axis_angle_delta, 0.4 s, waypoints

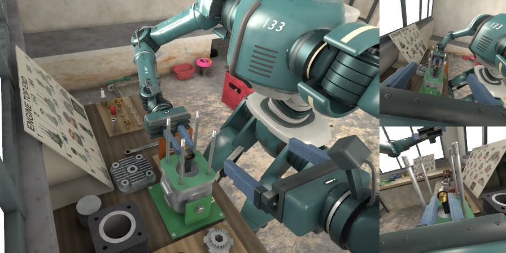R 324 77 900, 0 100 -4, 100 0 0, 23. L 311 305 1073, 0 -96 -26, -100 0 0, 110. Base. Camera 563 511 1366, -39 -67 -63, -89 45 6

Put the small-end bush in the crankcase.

right position: 0.1 -0.5 0.0; rotation: 1.00 0.02 0.02 1.6
left position: 0.0 0.0 0.0
base: 0.0 0.0 0.0
